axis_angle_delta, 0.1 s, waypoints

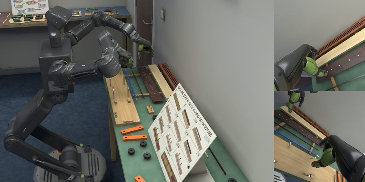R 399 -90 195, 0 0 -100, 100 0 0, 47, tips 15 4 126, 15 88 125, 6 44 74, -10 40 67, -22 39 59. L 578 132 162, 8 0 -100, -100 0 -8, 47, tips 15 -4 126, 15 -88 125, 6 -43 74, -10 -40 66, -21 -39 60. Base. Camera 178 -1661 916, 16 86 -48, 98 -19 0

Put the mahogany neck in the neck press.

right position: 5.7 -1.5 -1.4; rotation: 0.20 0.89 -0.41 0.3; gripper: 4.5; thumb: 0.0 0.1 -0.1; index: 0.0 -0.4 0.0; middle: 0.0 0.0 0.0; ring: 0.0 0.0 0.0; little: 0.0 0.0 0.0
left position: 1.7 -0.3 -0.6; rotation: -0.99 -0.09 0.09 0.2; gripper: 4.4; thumb: 0.0 0.0 -0.1; index: 0.0 0.4 0.0; middle: 0.0 0.0 0.0; ring: 0.0 0.0 0.0; little: 0.0 0.0 -0.1
base: 0.0 0.1 0.0
